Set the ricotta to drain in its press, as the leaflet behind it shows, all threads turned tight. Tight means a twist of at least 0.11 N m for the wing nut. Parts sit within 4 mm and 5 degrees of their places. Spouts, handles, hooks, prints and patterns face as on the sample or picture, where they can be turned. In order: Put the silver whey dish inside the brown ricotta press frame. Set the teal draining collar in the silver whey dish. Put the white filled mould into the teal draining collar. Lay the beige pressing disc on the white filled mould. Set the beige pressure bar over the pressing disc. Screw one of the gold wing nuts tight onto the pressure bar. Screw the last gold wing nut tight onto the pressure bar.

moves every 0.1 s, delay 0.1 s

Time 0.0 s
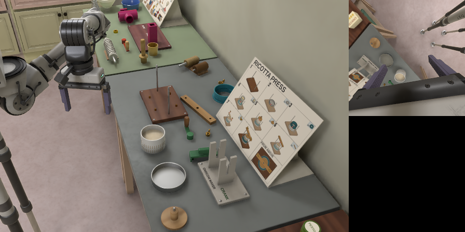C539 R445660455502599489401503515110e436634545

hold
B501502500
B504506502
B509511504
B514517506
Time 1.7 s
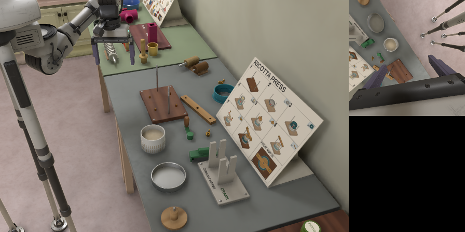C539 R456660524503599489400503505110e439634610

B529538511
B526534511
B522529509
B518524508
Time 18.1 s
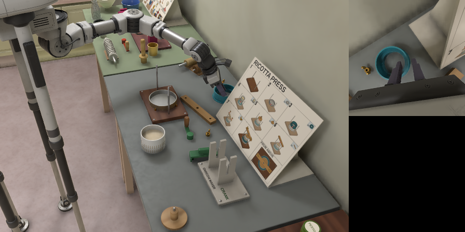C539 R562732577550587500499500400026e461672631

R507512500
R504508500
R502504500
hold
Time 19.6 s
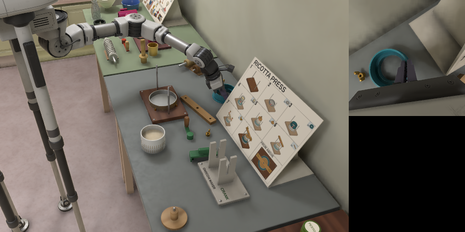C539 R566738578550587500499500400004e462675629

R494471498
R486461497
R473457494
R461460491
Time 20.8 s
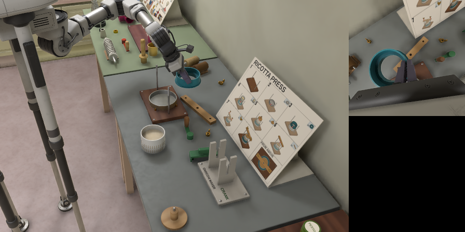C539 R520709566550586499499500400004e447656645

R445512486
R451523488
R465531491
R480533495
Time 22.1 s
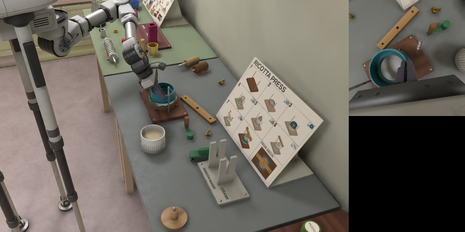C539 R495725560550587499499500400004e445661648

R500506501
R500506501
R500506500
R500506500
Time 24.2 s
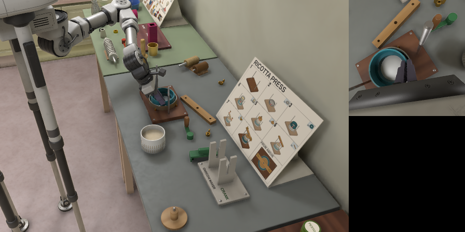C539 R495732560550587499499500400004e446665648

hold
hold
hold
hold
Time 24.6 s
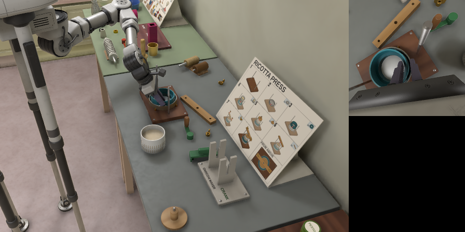C539 R495732560550587500499501400019e446665647

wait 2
R500495500
R500489499
R499482497
R497480493
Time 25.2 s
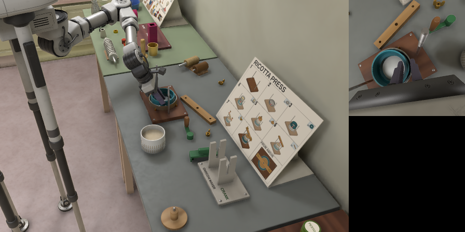C539 R495729560550587500499500400019e446664647

R494480480500503500500
R490483465500506501540
R486487452500509502540
R484491447500510502540
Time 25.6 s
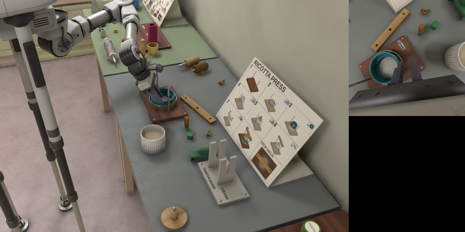C539 R492722550549587497494500400019e451660643

R483493445500511501540
R483494445500511501540
R484495445500511502540
R486497448500510502540
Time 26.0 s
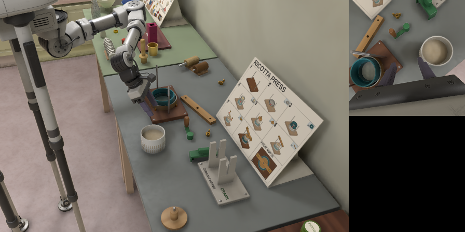C539 R486719528546588490479500402059e464659626

R489501455500508502540
R493504464499506501535
R498507477
R501507488500502500500
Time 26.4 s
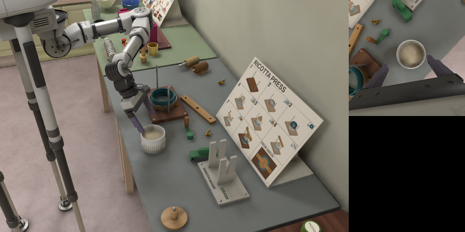C539 R482719511543589486469500405109e472660609

R501505496
R501502499
hold
R500500500
hold
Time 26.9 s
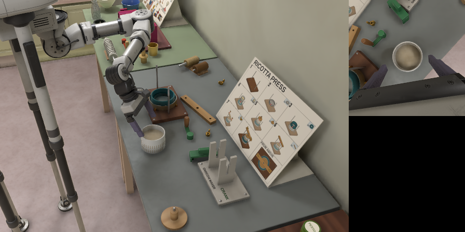C539 R482721509543589485468500405110e473661607

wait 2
R502505499
R504511498
R507519496
R510524495
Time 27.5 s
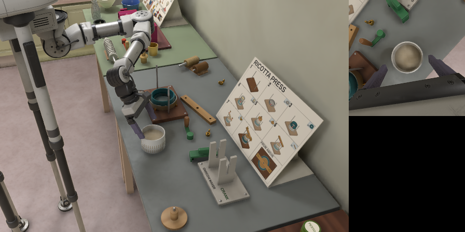C539 R483724509543589486468500405110e473662606

R511524495
R510520497
R507514498
R504510499
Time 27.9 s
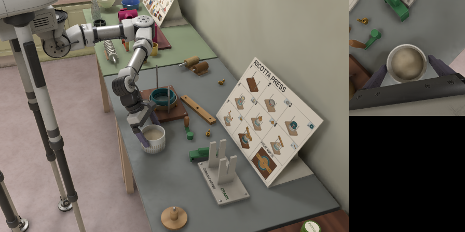C539 R487733507543589486468500405110e474667604

R502505499
hold
hold
R500500500500500500480
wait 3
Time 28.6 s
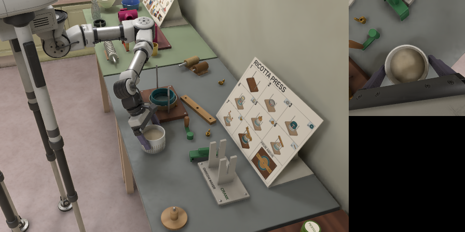C539 R488735507543589485468500405110e474668604

hold
hold
hold
hold
R500493500
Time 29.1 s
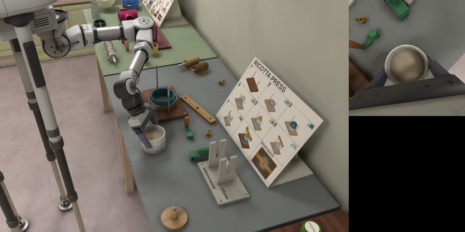C539 R488735507543589485468500405093e474668604

R500485500
R501469501500499500500e499482503
R500455504500497500500e497473503
R501445509500494499500
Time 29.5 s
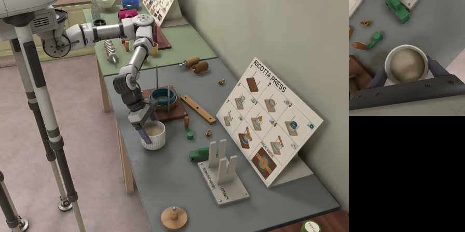C539 R488727507543589486469500405093e474665604

R501443514500492499500
R503442521499492499500
R503446528500491500500
R504451537500491500500
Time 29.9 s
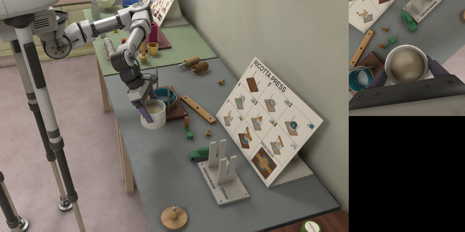C539 R489705513544589490479500402093e471653608

R505457544500491500500
R506466551500491499500
R507473555500491499500
R507480558500490499500
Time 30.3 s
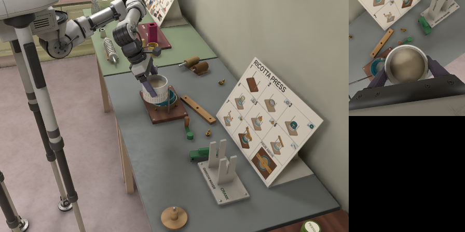C539 R491689531545589496491500400093e463646622

R507486559500490500500
R507496560500491500500
R507506558501491500500
R506522552501491500500e471522534
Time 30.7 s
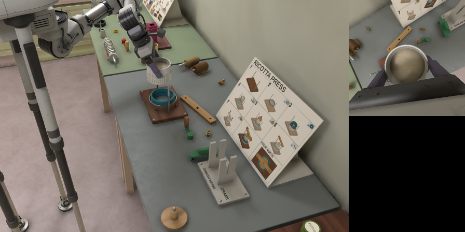C539 R494686555545589501504499400093e450647640

R504536543500491500500e475526528
R503547530500491500500e483528521
R501551520500492500500
R500547509500494500500
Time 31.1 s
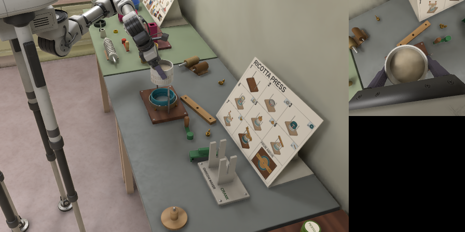C539 R496701571545589507516500401093e440656652

R500539504
R500526501
R499515500
R499505500
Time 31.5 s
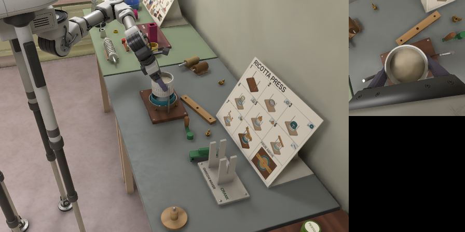C539 R496716573545589509520500402093e439664653

R499501499
hold
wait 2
R500502500
R500506500
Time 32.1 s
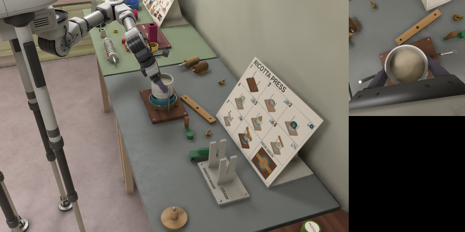C539 R496717573545589509520500402093e439665653

R500510500
R499511500
R499511500
R499509500
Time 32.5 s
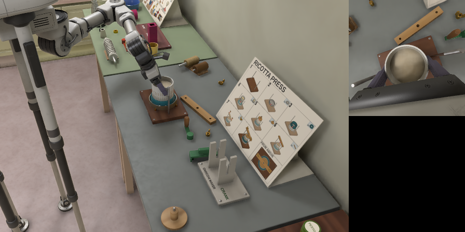C539 R496722573545589509520500402093e439667653

R500506500
R500504500
hold
R499500500
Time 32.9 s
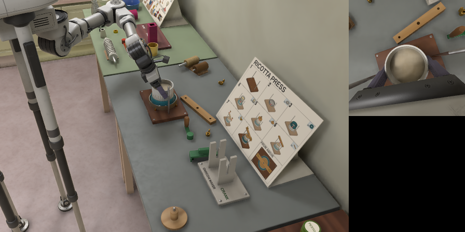C539 R496725573545589509520500402093e439669653

hold
hold
R500501500500500500515
R500500500
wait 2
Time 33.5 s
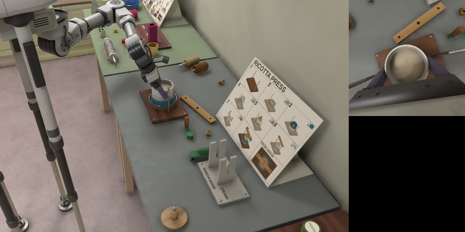C539 R496725573545589509520500402103e439669653

hold
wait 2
R500494500
R500487500
R500477500
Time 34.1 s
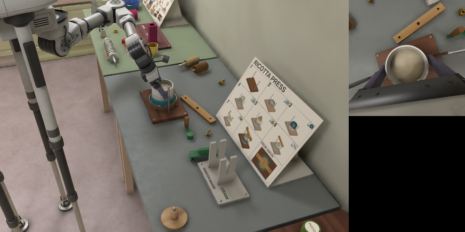C539 R496723573545589509520500402108e439669653

R500467499
R501456494500501500500
R502450487500503500460
R504453474500506500460
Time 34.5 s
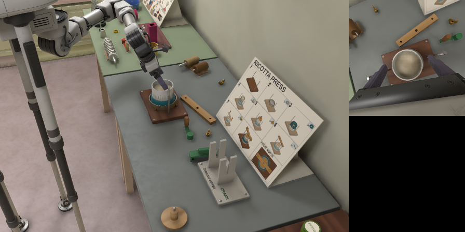C539 R496709571545589508519500402108e439662652

R506461462500508499460
R507474450500509499460
R508486444500509499462
R508497441500510500500
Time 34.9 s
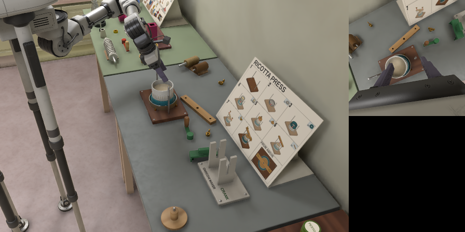C539 R498695555546589503508500400068e449653643

R508504442500510500500
R507508442500510499500
R507510442500510499500
R506511441500510499500
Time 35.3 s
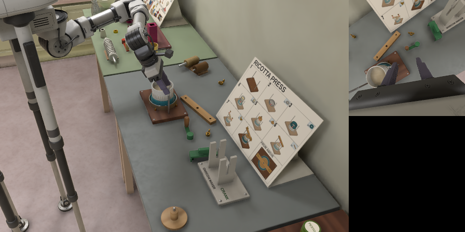C539 R501697532547588498495500400048e463651625

R505512441499510499500
R503512442499510499500e519509453
R502512442499510499500e517512452
R502512442499510499500e514510451
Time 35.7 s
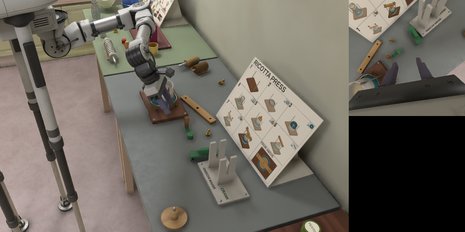C539 R503701508546588491481500402048e472653606

R501511441499510499500
R499511441499510499500
R498511441499509499500
R498512442499509499500
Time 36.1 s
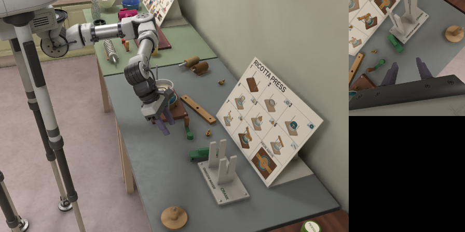C539 R503706484546588484468500405048e477656586

R498512442500510500500
R497511442500510500500
R496511441499510499500
R496513441499510499500
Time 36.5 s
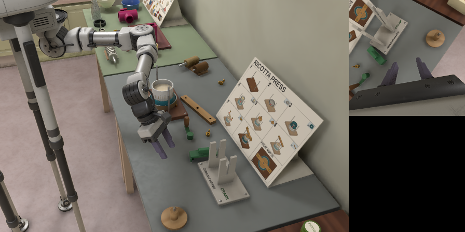C539 R502711461543588479456501410048e477659566

R497515442499510499500
R500518445499509499500
R502521449499508499500
R505524458499506500500
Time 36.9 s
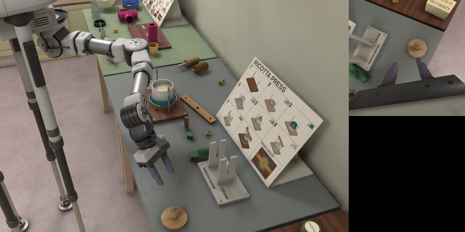C539 R501717438541587473444501417048e472664547

R507523469
R508518483499501500500
R506512492
R504506498
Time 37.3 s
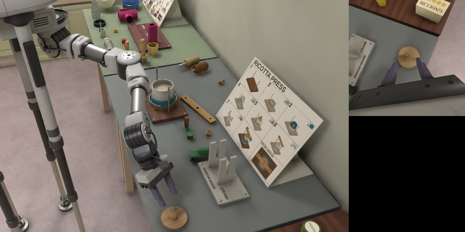C539 R503725427540587471441500419048e466669534

R502503499
hold
hold
hold
R501504499
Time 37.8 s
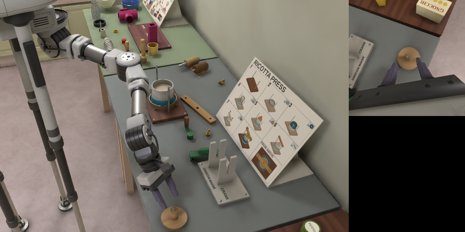C539 R504727426540587470441500419048e465670533

R503509497
R505518494
R507523492
R508523492
